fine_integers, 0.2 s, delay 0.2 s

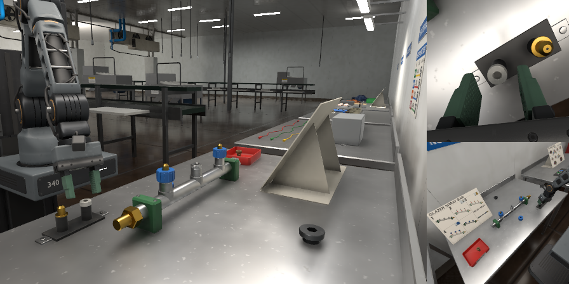R 445 -133 931, 32 -11 -94, -33 -94 0, 44. Camera 1023 -526 1178, -51 84 -20, 85 52 2
44510,-13279,93131,29951,-5042,5255,4441

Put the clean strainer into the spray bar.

44904,-13341,91714,29935,-5029,5281,3441
